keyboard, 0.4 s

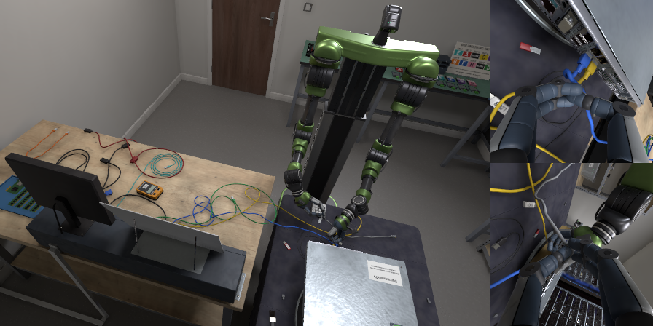R 485 1152 828, 82 24 -52, 41 -87 25, 0, tips 0 -8 145, 12 4 147, -12 6 147. L 529 1220 701, -32 79 -53, -81 -52 -27, 0, tips 0 2 126, 12 5 123, -12 -1 129. Base. Camera 2107, 6 70 71, 100 -8 0

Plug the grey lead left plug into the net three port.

-
